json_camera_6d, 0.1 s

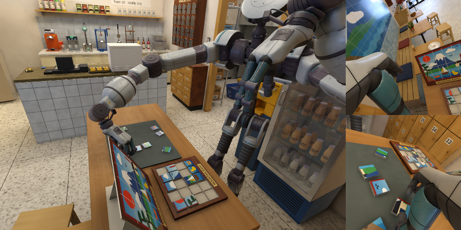R -258 203 948, -4 88 48, 89 25 -38, 29, tips 24 24 133, 24 92 135, 9 54 93. L 212 -46 453, -5 88 46, 75 -28 60, 119, tips 22 14 152, 30 -130 154, 6 -130 154. Base. Camera 666, 5 -88 -47
{"right": {"position": [-0.258, 0.203, 0.948], "rotation": [0.448, -0.409, 0.795, 0.893, 0.245, -0.377], "gripper": 0.029, "thumb": [0.024, 0.024, 0.133], "index": [0.024, 0.092, 0.135], "middle": [0.009, 0.054, 0.093]}, "left": {"position": [0.212, -0.046, 0.453], "rotation": [-0.661, -0.376, 0.650, 0.749, -0.277, 0.601], "gripper": 0.119, "thumb": [0.022, 0.014, 0.152], "index": [0.030, -0.130, 0.154], "middle": [0.006, -0.130, 0.154]}, "base": [0.000, 0.000, 0.000]}

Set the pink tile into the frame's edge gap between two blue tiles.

{"right": {"position": [-0.258, 0.206, 0.950], "rotation": [0.448, -0.409, 0.794, 0.893, 0.247, -0.377], "gripper": 0.029, "thumb": [0.024, 0.024, 0.133], "index": [0.024, 0.092, 0.135], "middle": [0.009, 0.054, 0.092]}, "left": {"position": [0.212, -0.045, 0.452], "rotation": [-0.661, -0.376, 0.650, 0.749, -0.277, 0.601], "gripper": 0.119, "thumb": [0.022, 0.014, 0.152], "index": [0.030, -0.130, 0.154], "middle": [0.006, -0.130, 0.154]}, "base": [0.000, 0.000, 0.000]}
